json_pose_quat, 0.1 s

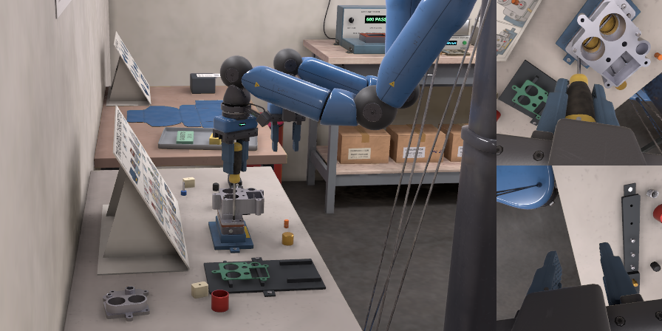R 359 -215 177, 0 0 -100, 100 0 0, 46. L 525 28 199, 0 0 -100, -87 -49 0, 28. Base. Camera 749 1764 746, -14 -94 -30, -99 14 2
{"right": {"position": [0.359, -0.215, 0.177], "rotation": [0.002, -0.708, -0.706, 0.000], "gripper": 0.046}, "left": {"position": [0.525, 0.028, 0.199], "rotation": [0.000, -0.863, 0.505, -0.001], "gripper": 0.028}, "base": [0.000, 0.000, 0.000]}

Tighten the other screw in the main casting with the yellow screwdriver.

{"right": {"position": [0.360, -0.215, 0.177], "rotation": [0.002, -0.708, -0.706, 0.001]}, "left": {"position": [0.525, 0.028, 0.198], "rotation": [0.000, -0.794, 0.609, -0.001], "gripper": 0.000}}
